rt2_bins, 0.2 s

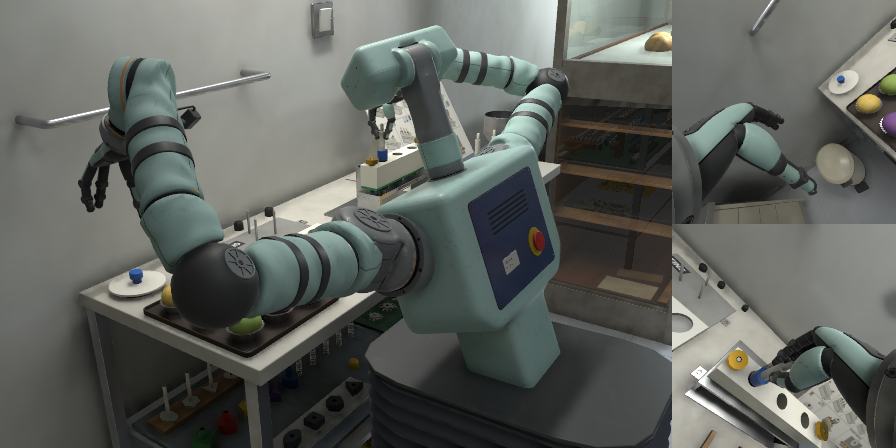R 468 -330 209, 1 -2 -100, 100 -4 1, 7, tips 12 29 104, 20 48 105, 5 49 105. L 419 421 272, 0 0 -100, -100 -9 0, 81, tips 13 10 103, 18 -89 104, 3 -90 105. Base. Camera -380 952 592, 57 -74 -37, -80 -60 -4

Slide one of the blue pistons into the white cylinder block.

0 128 128 124 128 127 128 255 128 128 128 128 128 128 128 128 128 128 128 128 128 128 128 0 128 128 128 128 128 128 128 128 128 128 128 128
